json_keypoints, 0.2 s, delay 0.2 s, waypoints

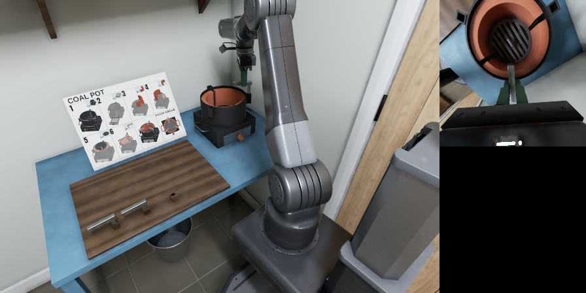R 586 -292 998, 0 0 -100, 83 -56 0, 12. Base. Camera -175 407 1473, 63 -46 -62, -61 -79 -3
{"arm": {"points": [586.6, -291.8, 1118.3, 573.2, -282.9, 998.4, 599.3, -300.7, 998.3]}, "base": [0.0, 0.0, 0.000]}

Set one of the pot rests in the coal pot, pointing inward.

{"arm": {"points": [587.5, -291.3, 1109.1, 578.2, -285.9, 989.1, 594.8, -297.1, 989.0]}, "base": [0.2, 0.0, 0.000]}
